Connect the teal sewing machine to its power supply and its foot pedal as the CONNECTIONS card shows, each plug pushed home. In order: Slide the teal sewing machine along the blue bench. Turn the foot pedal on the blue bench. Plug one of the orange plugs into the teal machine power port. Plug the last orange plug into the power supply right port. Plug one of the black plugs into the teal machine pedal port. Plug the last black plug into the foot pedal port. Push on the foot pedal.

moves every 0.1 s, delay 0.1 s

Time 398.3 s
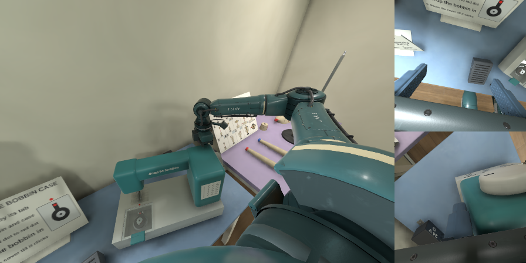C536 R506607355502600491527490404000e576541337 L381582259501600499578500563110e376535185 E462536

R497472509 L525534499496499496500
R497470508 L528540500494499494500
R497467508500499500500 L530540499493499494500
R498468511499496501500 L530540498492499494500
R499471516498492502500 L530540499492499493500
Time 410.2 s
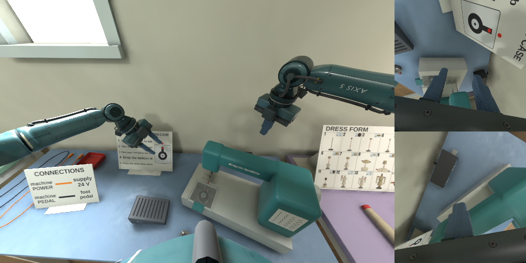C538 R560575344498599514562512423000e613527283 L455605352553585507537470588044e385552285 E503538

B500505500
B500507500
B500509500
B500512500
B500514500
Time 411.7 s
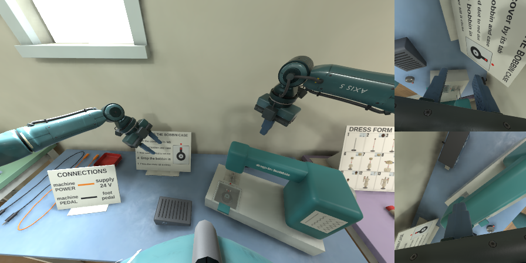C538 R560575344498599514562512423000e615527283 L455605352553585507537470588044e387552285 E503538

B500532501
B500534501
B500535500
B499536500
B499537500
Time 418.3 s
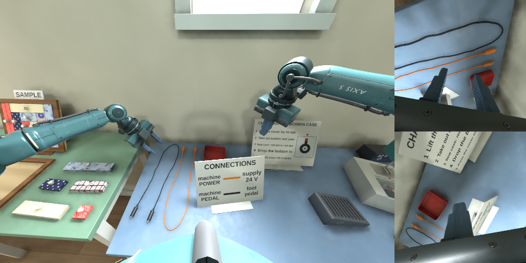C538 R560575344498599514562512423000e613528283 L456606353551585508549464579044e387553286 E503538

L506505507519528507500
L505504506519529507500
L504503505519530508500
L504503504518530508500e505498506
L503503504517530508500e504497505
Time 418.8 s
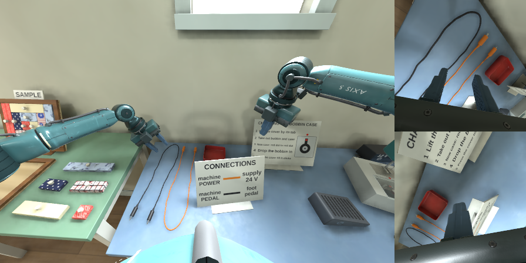C538 R560575344498599514562512423000e613528283 L459608357545589512584454529044e390554290 E503538

L502502504517530509500
L502502503517531509500
L502502503517531509500
L502502503516530509500
L502501503516530509500
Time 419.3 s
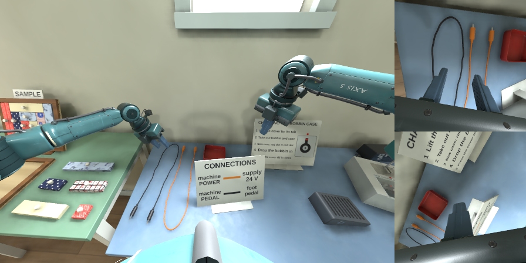C538 R560575344498599514562512423000e613528283 L460608359538591516589469466044e392553292 E503538

L502502503515530510500e502497502
L501502503515531510500
L502501504515531511500
L502501504516530511500
L503501504515530511500
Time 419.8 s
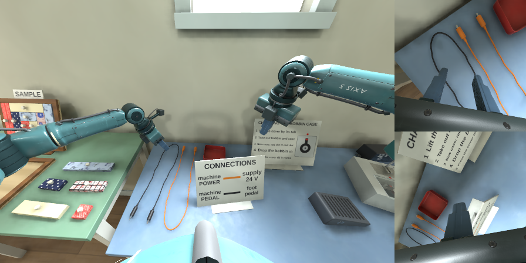C538 R560575344498599514562512423000e613528283 L461609360531592522558500419044e393553293 E503538

L502501504515530512500e501494502
L503501504515530512500
L503501504514529513500
L503502505514529513500
L504502505514529514500
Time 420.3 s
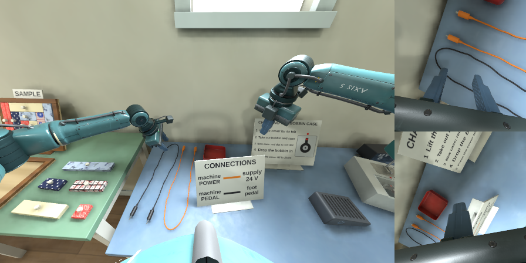C538 R560574344498599514562512423000e613528283 L463609363525592532504532405044e394550294 E503538

L505502505514529515500
L506502506514528515500
L506503507513528515500
L506503507513527516500
L508503508513527517500e509495507
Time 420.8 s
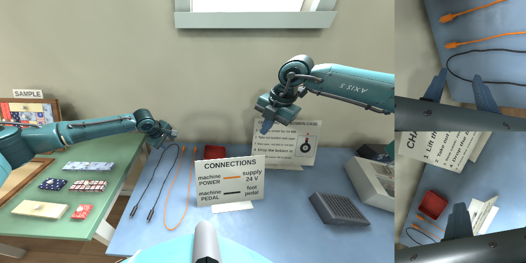C538 R560574344498599514562512423000e613528283 L465611366519589542447545428044e397550296 E503538

L510503509513527518500e512493509
L511504510513526518500
L513505510512526518500
L515507511512525519500
L517507513512524520500
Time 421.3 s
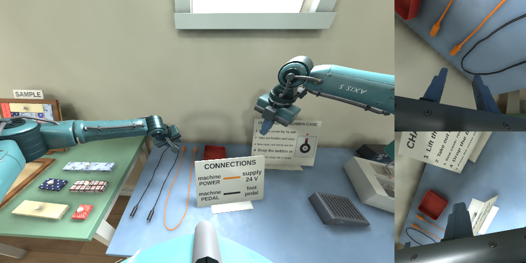C538 R560575344498599514562512423000e613528283 L471614371514583554409532474044e403548301 E503538

L520508513511522519500
L521508513509519517500
L519508512507515514500
L515506510505510510500
L508503505503505505500
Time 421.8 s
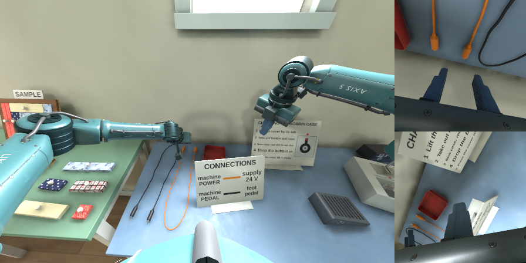C538 R560575344498599514562512423000e613528283 L481618378509577563401503511044e415548307 E503538

L503501501
L500500500500500500500
hold
hold
L497508500500499500497
L494516500
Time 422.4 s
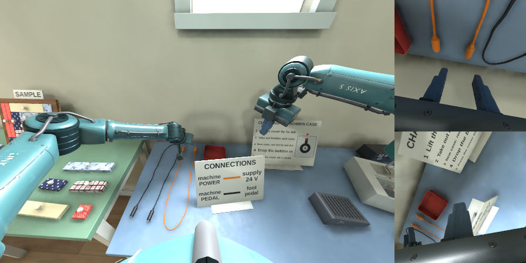C538 R560575344498599514562512423000e613528283 L482618379509577564401500514044e418549308 E503538

L494520499500498500497
L495519500500498500494
L497517500
L498515500500500500497
L499513500
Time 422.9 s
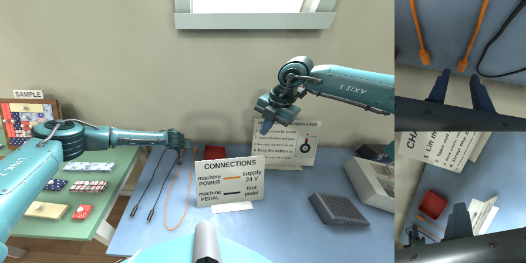C538 R560575344498599514562512423000e613528283 L480627379507577564401500511035e418554307 E503538

L500511500
hold
hold
hold
L500503499500500499468
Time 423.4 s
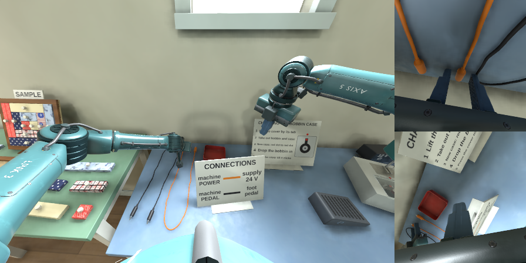C538 R560575344498599514562512423000e613528283 L480631379507576564401499511032e419556307 E503538

hold
hold
hold
hold
hold
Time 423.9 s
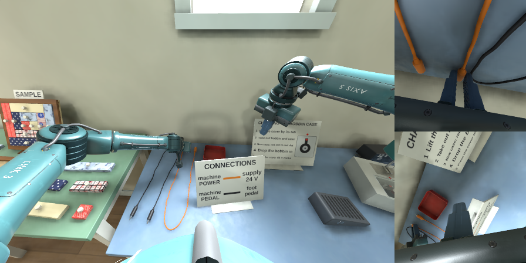C538 R560575344498599514562512423000e613528283 L479631379507576565401500511013e419556307 E503538

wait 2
R491506504500498500510 L502492497
R481512509501496499515 L501481494499499498500e494484501
R471519513501494498500 L495475489497492493500e485485497
R465522515502492497515 L492479481495484487500e480493493
R460526517502489496500 L490485477494477482500
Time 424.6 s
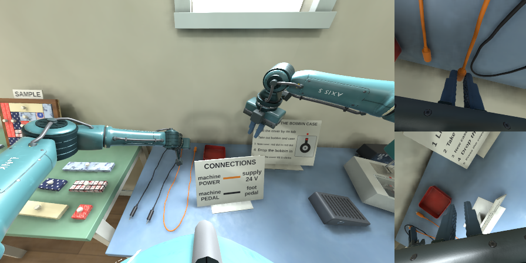C538 R551580348499599515567511427019e608529288 L478623375507577563400507503013e415552307 E503538

R459527519503487496507 L490489477493474480500
R460528519504485496500 L490491479492473480500
R460527519505484495507 L491491480492473479500
R459527519506483494500 L492493481492472479500
R460527520506482494507 L492494482492472480500
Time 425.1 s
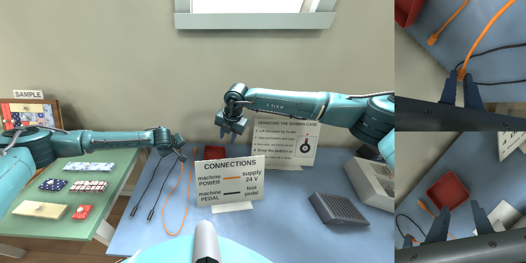C538 R530595358504598521585508447037e590534301 L473618363509582557420539455013e404554301 E503538

R461528521507482494500 L493495482492472481500
R461528522507482495500 L493495483492471481500
R461527522506484495500 L493495483492471481500
R462527522506486495500 L493496482491471481500e488504490
R465525520505489496500 L492497480491471482500e488502490
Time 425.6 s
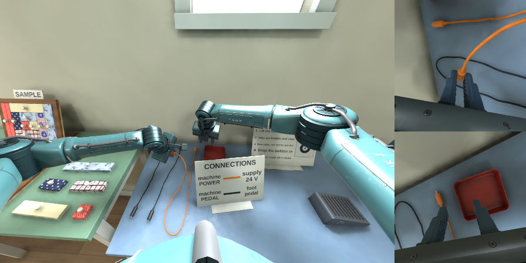C538 R509609369505594533597503476044e568543307 L470615354511586550471551419013e397558295 E503538

R470522518504492497500 L492498479491472483500
R478516514503496498500 L491498478491474484500
R484512510502498499500 L491499478492477486500
R492506506 L492500481494482490500
L494501484495487493500
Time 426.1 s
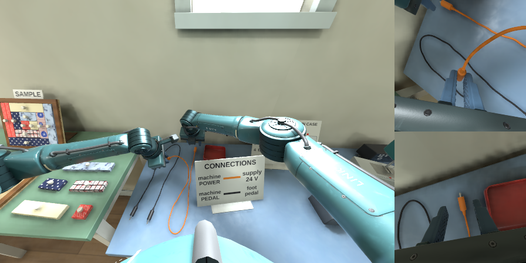C538 R496618376506592538599499486044e548551307 L466614342514589543525538411013e390560288 E503538

L496500491497493496500
hold
L500500500
hold
R500501500500500500496
R501509501
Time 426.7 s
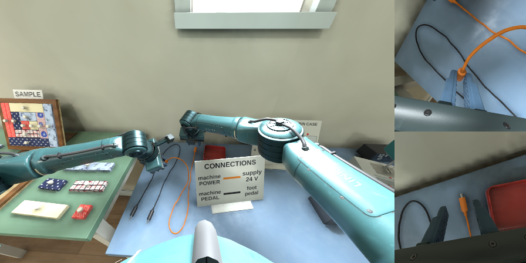C538 R496619377506592539599500486043e547551306 L464614339515590541535534413013e388561286 E503538

R503518502500499501496
R503522501
R502520501500499500496
R500516500
R500513500
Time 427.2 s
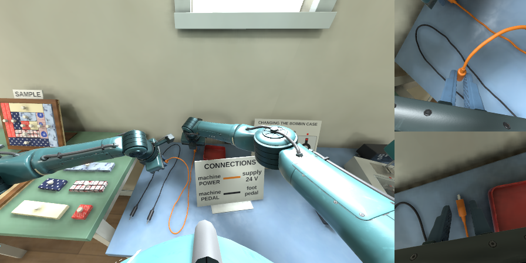C538 R497628377505592539599500488032e546556306 L464614339515590541535534413013e388560286 E503538

R500508500
hold
hold
R500500500500500500468
hold
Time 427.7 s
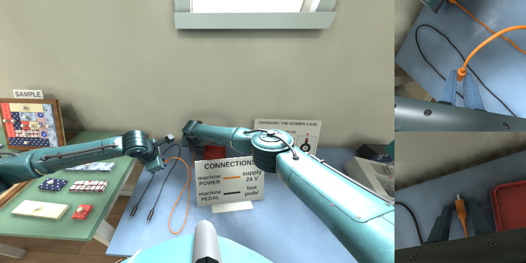C538 R497630377505592539599500488031e545558305 L464614339515590541535534413013e388560286 E503538

hold
hold
hold
hold
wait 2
R500489498 L498492499
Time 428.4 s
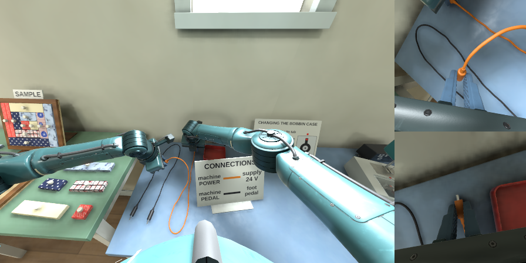C538 R497630377505592539599500488012e545558305 L464614339515590541535534413013e388560286 E503538

R500477496 L496483498
R500465492 L494476498
R499459487 L493473498500499500500
R499453484501499501500e522466505 L492469498501499499500
R500451481 L492466497
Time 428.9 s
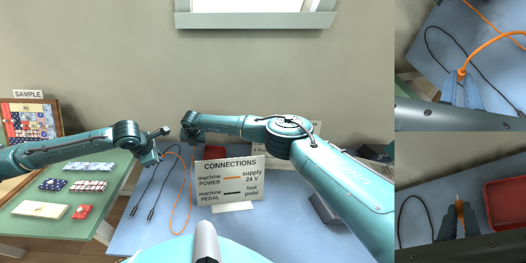C538 R497615373504592539599500488012e551550307 L461603338515590541536534413013e386557284 E503538

R501450480500499500500 L491464497
R501450479500498500500 L491463497500499499500
R500450479501498501500 L491463498501498498500
R500451478501497501500 L492463498501498498500
R499451479501496500500 L492463497501498498500e495484495
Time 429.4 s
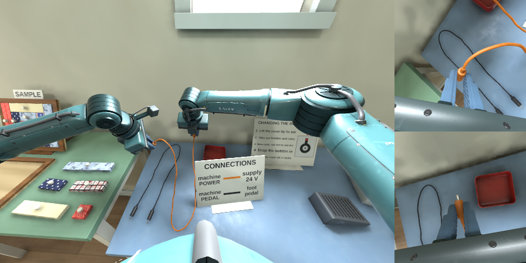C538 R497589361502591541600502492012e562533307 L457584337516589543538535414013e382549281 E503538

R499451479501495500500 L492463497502498498500e493484493
R498450479501494500500 L492463497502498497500
R498451479502493499500 L493463498502497497500
R500452478502492498500 L494463498502497497500
R503453476501491498500 L494463498502496496500
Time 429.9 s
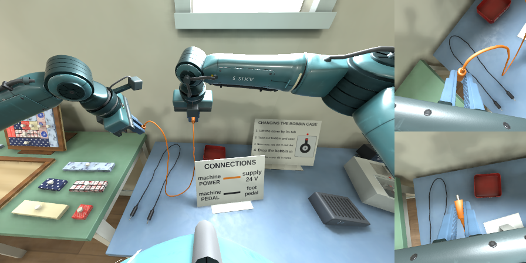C538 R496563350498590544600501503012e568518303 L453564335519586547543536417013e379542278 E503538

R507455474501491499500 L494462498503495495500
R511457473501491499500 L495462498504494495500
R517459471501492498500 L497462497505493495500
R521462470501493498500e523480482 L498462497506492496500
R524465469501494499500 L499461498506490496500
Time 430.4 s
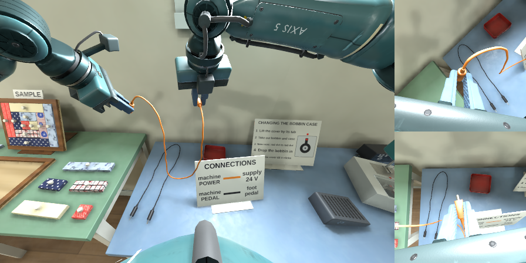C538 R502540335493589546598498518012e577507297 L450544334521581555555537425013e379536277 E503538

R528468468500495499500 L500461498507489495500e505483504
R531471467500496499500 L501461498508489495500e506482504
R533474467500496499500 L502462498509489496500e508482506
R534477468500496499500 L504465498508489496500
R535479469500497499500 L505468498507490497500
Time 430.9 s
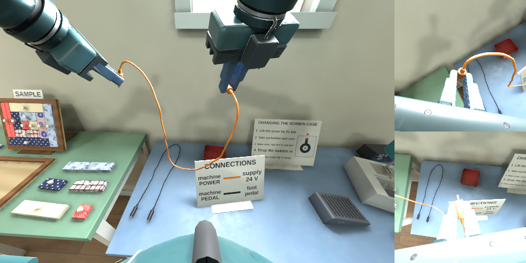C538 R518525318490588547596496527012e592500286 L451523333514571569571541443013e382528280 E503538

R534482471500498499500 L505472498506492498500
R530486474499498499500 L505475498506493498500
R524490480 L505480499505495498500e508486503
R517493486e514498483 L505485499504496499500e505486500
R509496493500500500500 L503492499502498499500
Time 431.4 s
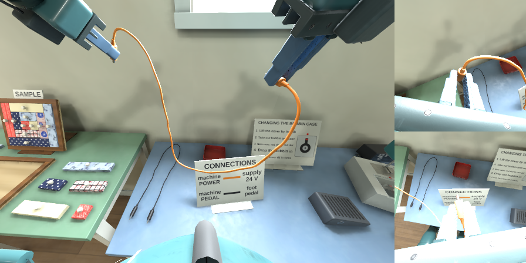C538 R533517304490588546595495531012e606501276 L453510332507563578579543457013e388519284 E503538

hold
L500500501500500500500
L500501501
hold
hold
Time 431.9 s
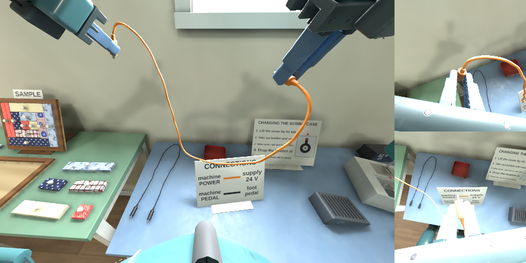C538 R535516303490588546595495531012e608500273 L454509332506562578580544459013e389517284 E503538

R500500500
B500498500
B500496499
B499495499
B499494499
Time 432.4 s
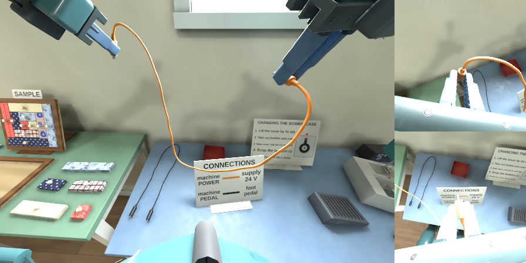C538 R535516303490588546595495531012e608500273 L454509332507562578580544459013e388517283 E503538

B499493499
B499491499
B499489499
B499488498
B499487498
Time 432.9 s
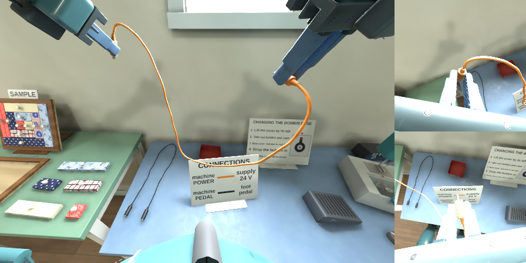C538 R535516303490588546595495531012e607500273 L454509332507562578580544459013e388517284 E503538

B498486498
B498484498
B498483497
B498481497
B498480497
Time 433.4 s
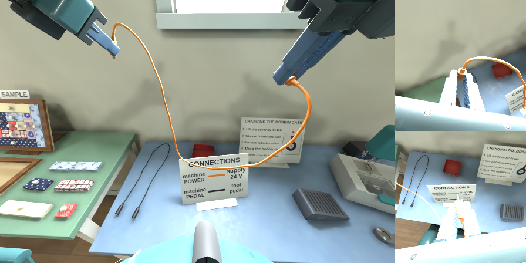C538 R535516303490588546595495531012e607500273 L454509332507562578580544459013e387517284 E503538

B498479497
B498478496
B497477496
B497475496
B497474496
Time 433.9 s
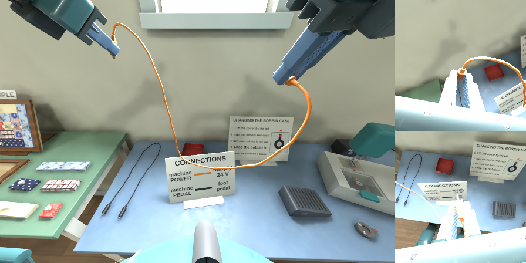C538 R535516303490588546595495531012e607500273 L454509332507562578580544459013e387517284 E503538

B497473496
B497472496
B497471496
B497470496
B497469495
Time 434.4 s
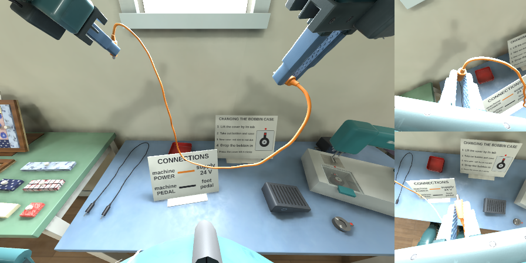C538 R535516303490588546595495531012e606500273 L454509332507562578580544459013e387517284 E503538

B497467495
B496466495
B496466495
B496466495
B496464494
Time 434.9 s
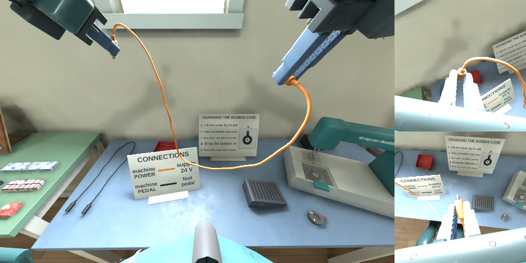C538 R535516303490588546595495531012e606500273 L454509332506562578580544459013e387517284 E503538

B496463494
B496463494
B496463495
B496462494
B496461494
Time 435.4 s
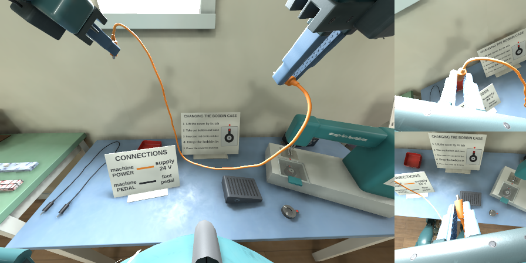C538 R535516303490588546595495531012e606500273 L454509332507562578580544459013e387517284 E503538

B496460494
B495459494
B495459494
B495459494
B496459494
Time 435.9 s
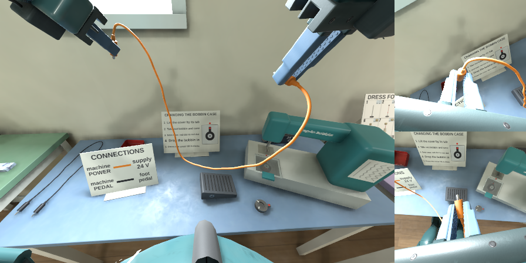C538 R535516303490588546595495531012e606500273 L454509332506562578580544459013e386517284 E503538

B496458494
B496458493
B495458493
B495458494
B495458494
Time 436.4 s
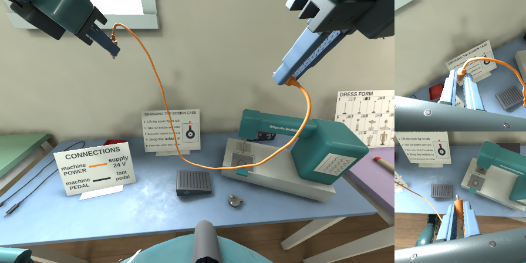C538 R535516303490588546595495531012e606500273 L454509332506562578580544459013e386517284 E503538

B495458494
B495458493
B496457493
B496457493
B495458494
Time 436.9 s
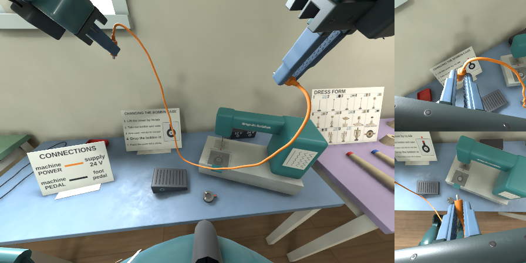C538 R535516303490588546595495531012e606500273 L454509332507562578580544459013e386517284 E503538

B495458494
B495458494
L500500500 B496458494
B496459494
B495459494
